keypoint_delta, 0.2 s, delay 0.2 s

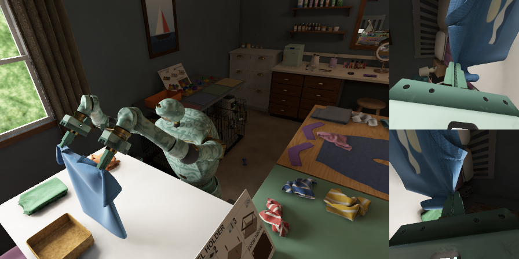R -587 506 821, -47 62 -63, -36 -79 -50, 3. L -367 505 662, -47 61 -63, 37 79 49, 3. Base. Camera 920, -3 49 87, 100 6 0

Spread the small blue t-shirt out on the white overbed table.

R510517516501503503507511505 L511518515503503501503511507 B500500500
